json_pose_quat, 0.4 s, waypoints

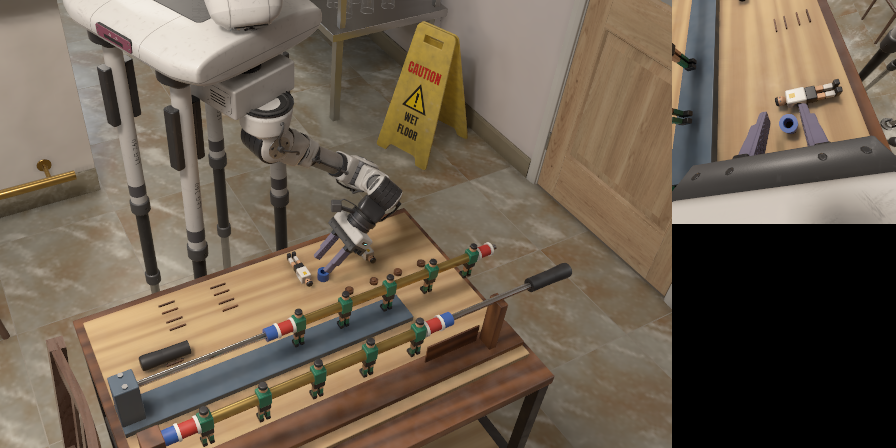R 510 -79 74, -24 -66 -71, -94 34 0, 42. Base. Camera 1338 -1047 1371, -47 57 -68, 75 66 4
{"arm": {"position": [0.510, -0.079, 0.074], "rotation": [0.314, 0.529, -0.758, 0.219], "gripper": 0.042}, "base": [0.000, 0.000, 0.000]}

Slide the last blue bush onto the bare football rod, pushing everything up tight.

{"arm": {"position": [0.510, -0.079, 0.036], "rotation": [0.314, 0.529, -0.757, 0.219], "gripper": 0.002}}
